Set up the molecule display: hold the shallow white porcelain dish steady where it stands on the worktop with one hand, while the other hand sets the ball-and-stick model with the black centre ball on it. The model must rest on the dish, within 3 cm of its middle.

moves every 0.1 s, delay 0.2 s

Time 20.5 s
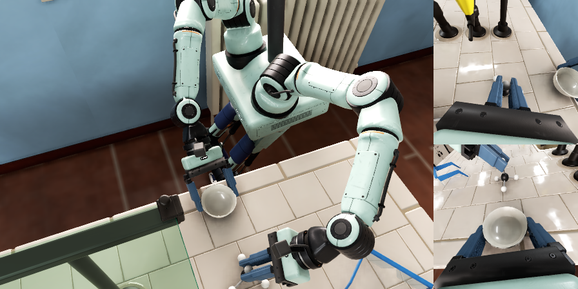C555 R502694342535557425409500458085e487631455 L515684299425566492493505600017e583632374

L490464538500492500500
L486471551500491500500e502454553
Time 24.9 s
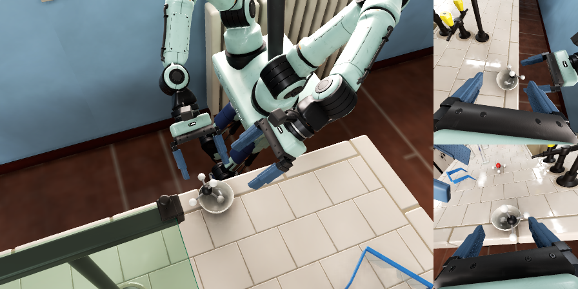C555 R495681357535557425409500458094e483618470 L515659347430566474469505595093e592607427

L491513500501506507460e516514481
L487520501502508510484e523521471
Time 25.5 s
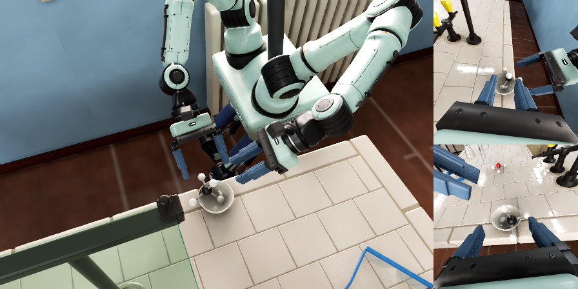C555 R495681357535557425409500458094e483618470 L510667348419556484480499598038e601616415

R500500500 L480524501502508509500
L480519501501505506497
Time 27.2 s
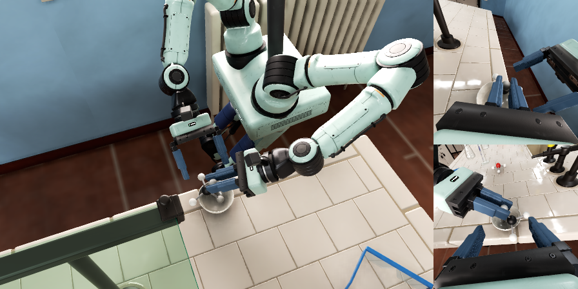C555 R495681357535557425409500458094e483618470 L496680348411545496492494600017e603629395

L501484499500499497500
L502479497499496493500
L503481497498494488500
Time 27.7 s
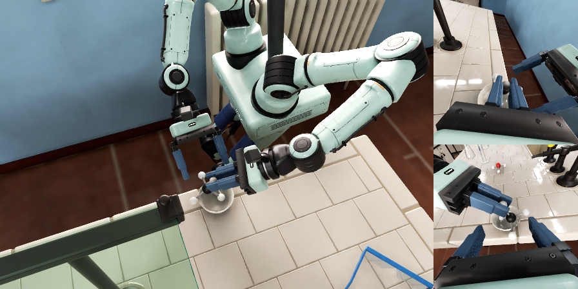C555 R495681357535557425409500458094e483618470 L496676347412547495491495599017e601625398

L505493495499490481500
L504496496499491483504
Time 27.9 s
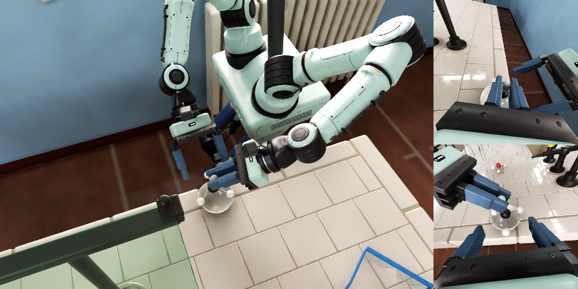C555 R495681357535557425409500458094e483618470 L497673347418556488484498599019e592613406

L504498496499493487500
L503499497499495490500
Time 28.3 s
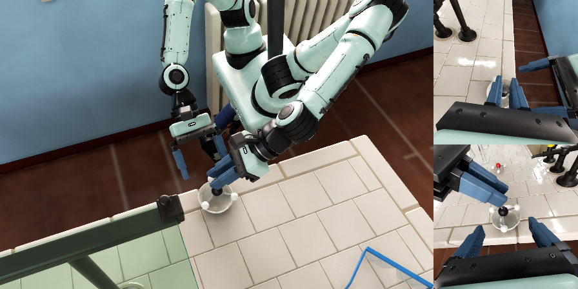C555 R495681357535557425409500458094e483618470 L499672345432570480475503597019e582604412

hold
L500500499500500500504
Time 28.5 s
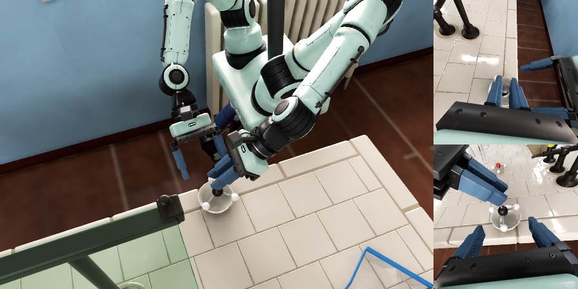C555 R495681357535557425409500458094e483618470 L499672345434572479473504596018e580604413

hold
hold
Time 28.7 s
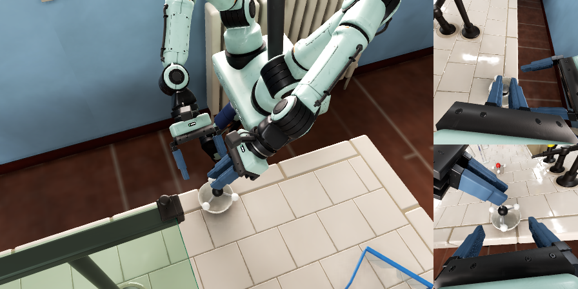C555 R495681357535557425409500458094e483618470 L499672345434572479473504596017e580604413

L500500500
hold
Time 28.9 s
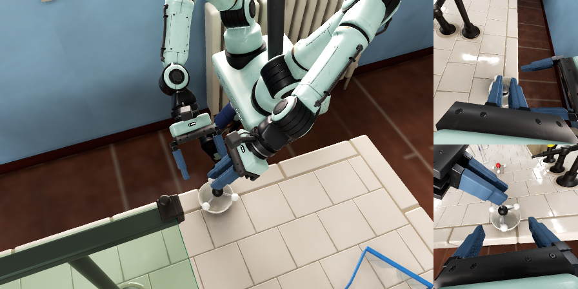C555 R495681357535557425409500458094e483618470 L499672345434572479473504596017e580604413

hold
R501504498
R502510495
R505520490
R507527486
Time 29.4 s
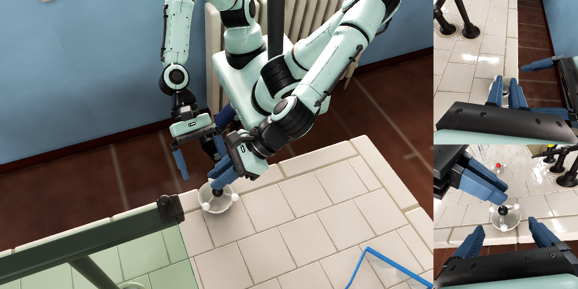C555 R495681357535557425409500458094e482619469 L499672345434572479473504596017e580604413

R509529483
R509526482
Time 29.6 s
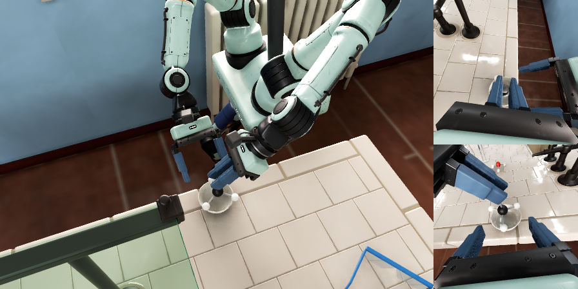C555 R496685355535557425409500458094e482622467 L499672345434572479473504596017e580604413

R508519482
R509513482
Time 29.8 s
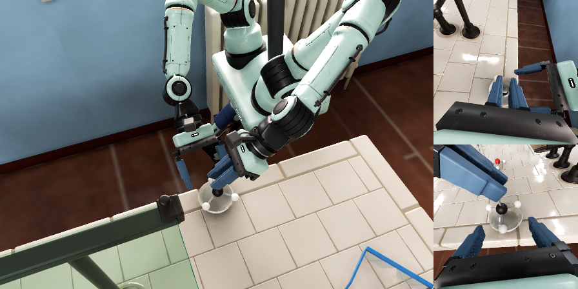C555 R497689353535557425409500458094e482625463 L499672345434572479473504596017e580604413

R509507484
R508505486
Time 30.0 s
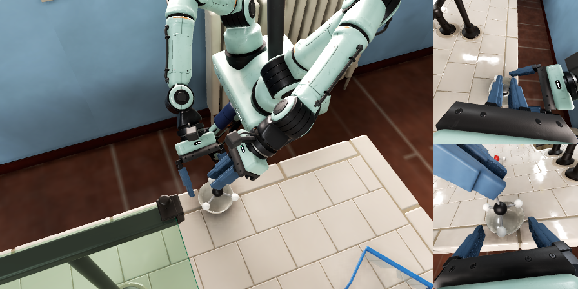C555 R499693350535557425409500458094e482627460 L499672345434572479473504596017e580604413

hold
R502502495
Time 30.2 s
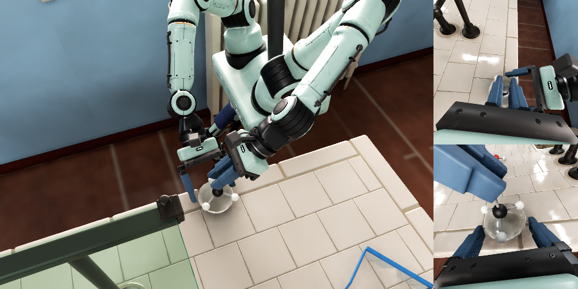C555 R500694347535557425409500458094e484629458 L499672345434572479473504596017e580604413

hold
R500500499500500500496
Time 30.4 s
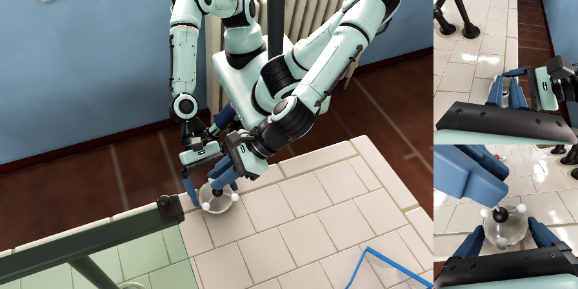C555 R501694345535557425409500458094e484630457 L499672345434572479473504596017e580604413

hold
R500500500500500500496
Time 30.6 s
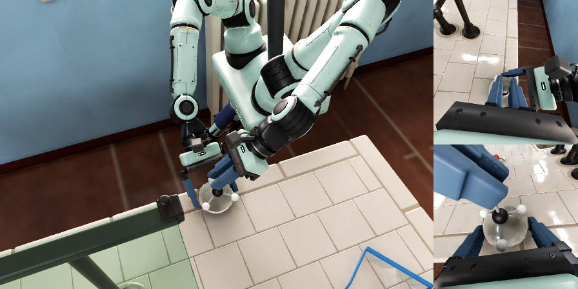C555 R501694345535557425409500458093e484630457 L499672345434572479473504596017e580604413

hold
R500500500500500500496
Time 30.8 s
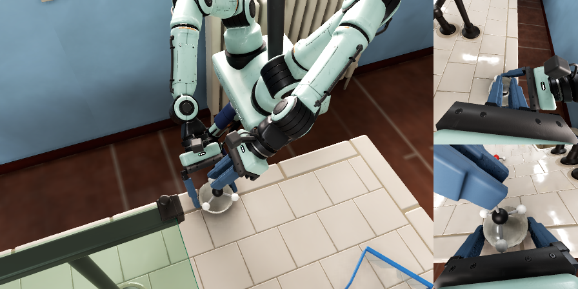C555 R501694345535557425409500458086e485630457 L499672345434572479473504596017e580604413

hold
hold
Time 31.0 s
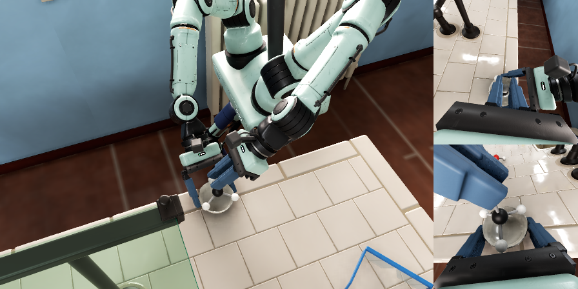C555 R501694345535557425409500458085e485630457 L499672345434572479473504596017e580604413

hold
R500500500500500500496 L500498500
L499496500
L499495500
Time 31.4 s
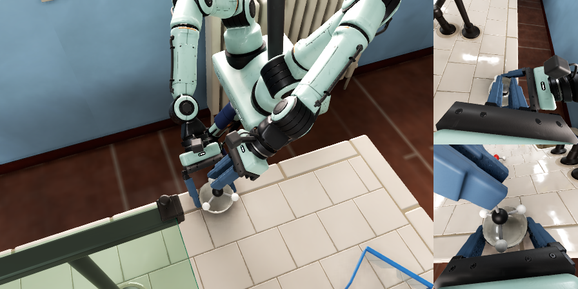C555 R501694345535557425409500458085e485630457 L499672345434572479473504596017e580604413

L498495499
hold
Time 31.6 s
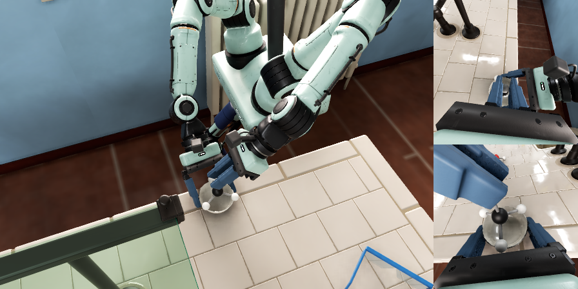C555 R501694345535557425409500458085e485630457 L499671345434572479474504596017e580603413

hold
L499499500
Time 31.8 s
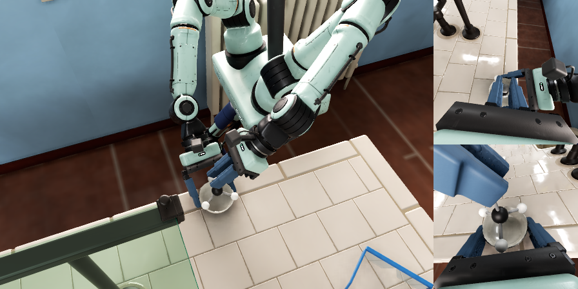C555 R501694345535557425409500458085e485630457 L498670345434572479473504596017e580603413

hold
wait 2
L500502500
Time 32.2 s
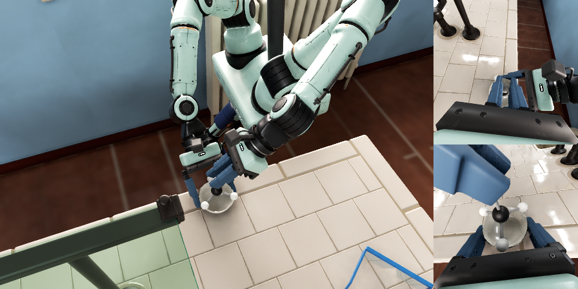C555 R501694345535557425409500458085e485630457 L498670345434572479473504596017e580603414

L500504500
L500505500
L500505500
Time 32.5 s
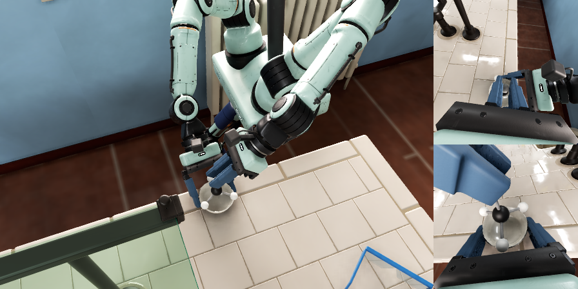C555 R501694345535557425409500458085e485630457 L498670345434572479473504596017e580603413

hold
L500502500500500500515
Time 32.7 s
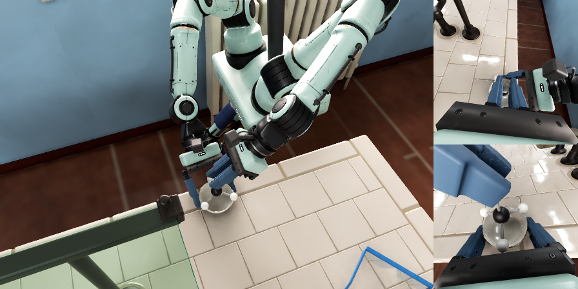C555 R501694345535557425409500458085e485630457 L498671345434572479473504596017e580603413

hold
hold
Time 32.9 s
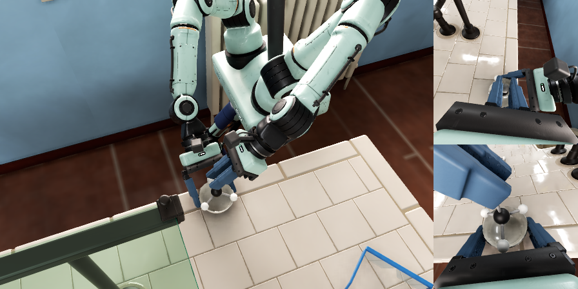C555 R501694345535557425409500458085e485630457 L498671345434572479473504596017e580603413

hold
hold
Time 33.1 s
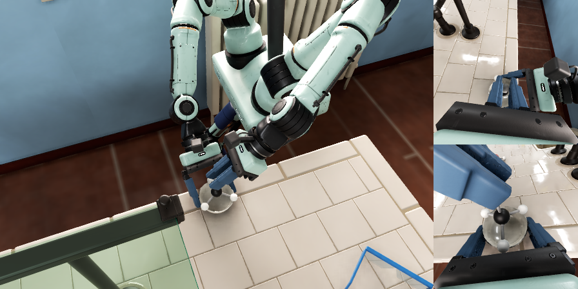C555 R501694345534557425409500458085e485630457 L498671345434572479473504596017e580603413

hold
hold
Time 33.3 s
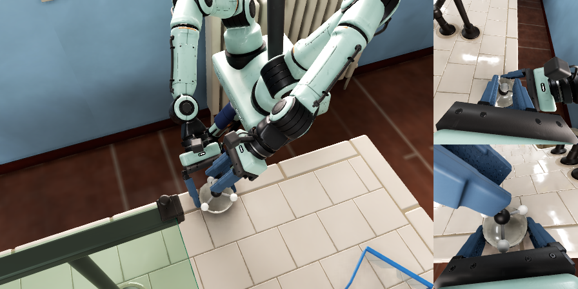C555 R501694345535557425409500458085e485630457 L498672345434572479473504596032e580603413

hold
R500500500500500500510
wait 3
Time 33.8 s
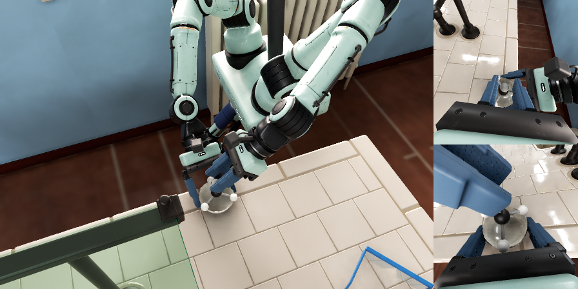C555 R501694345535557425409500458094e485630457 L498672345434572479473504596032e580603413

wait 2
R498498506 L505495502500500499506e505502504
R495496511 L509490503500500500522
R491490519 L516481505
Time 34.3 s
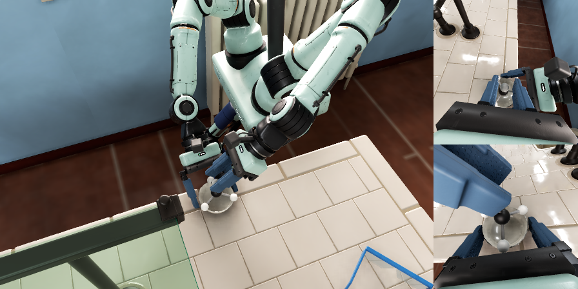C555 R501694345535557425409500458094e485630457 L498672345434572479473504596032e580604413

R488484524 L521475507500500500529
R486475529 L525467509
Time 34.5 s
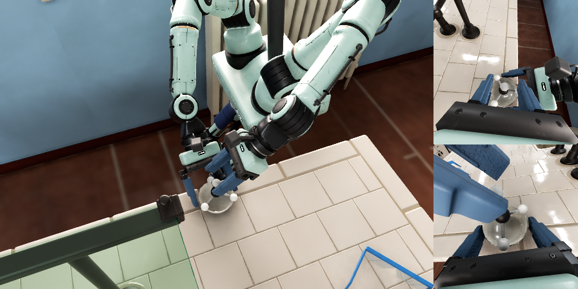C555 R500694347535557425409500458094e483628460 L500670345435573479474504596054e582604415

R485469531 L527463510500500499511
R487469527 L524466509
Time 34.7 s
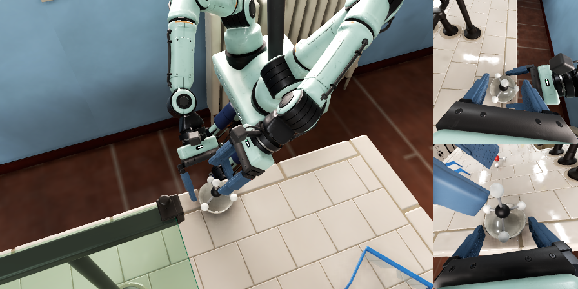C555 R498691351534557425409500458094e482625464 L503666346435572479473504596083e584604419

R490476521 L518474506500500500500
R494487511 L510486503
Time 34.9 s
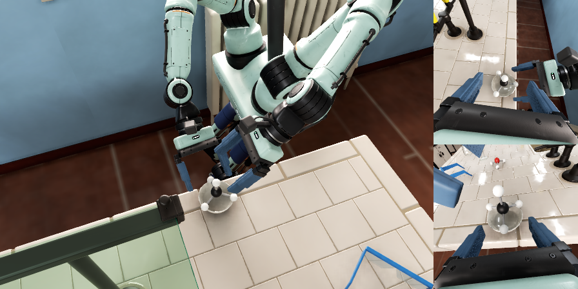C555 R496686356534556425409500458094e481620469 L507660348435573478473505596094e586605423

R498494505
hold
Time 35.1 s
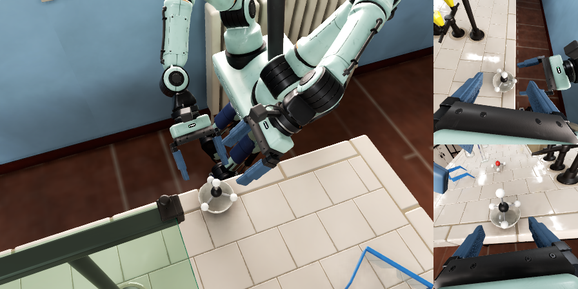C555 R494682360534557425409500458094e481618472 L510655349435573478473505596094e587605425

hold
hold
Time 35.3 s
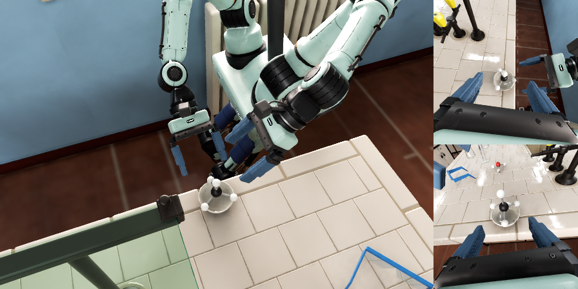C555 R494681360534557425409500458094e482618472 L511655349435573479473505596094e587605426

L500500500
hold
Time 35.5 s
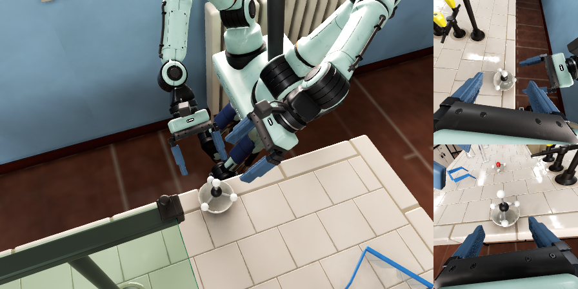C555 R494681360535557425409500458094e482617472 L511655349435573479473505596094e587605426

hold
hold
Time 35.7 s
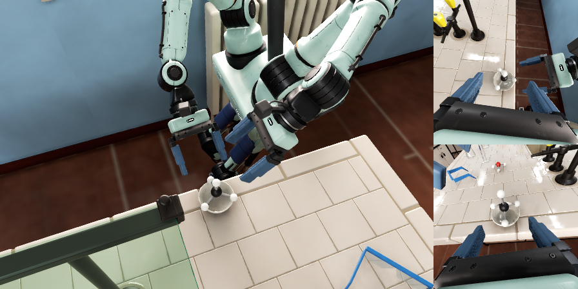C555 R494681360535557425409500458094e482617472 L511655349435573479473505596094e587605426

hold
hold
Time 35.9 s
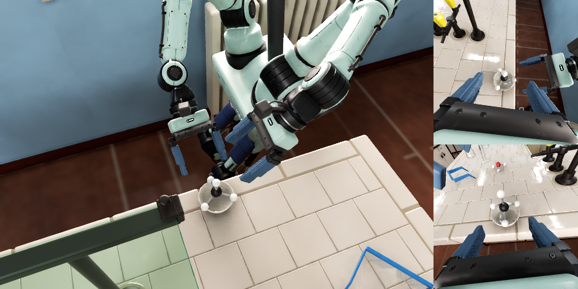C555 R494681360535557425409500458094e482617472 L511655349435573479473504596094e587605426

hold
hold
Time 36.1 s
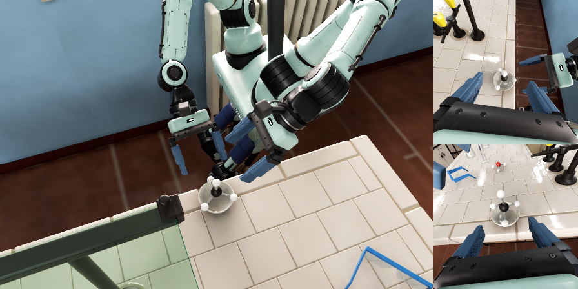C555 R494681360535557425409500458094e482617472 L511655349435573479473505596094e587605426

done
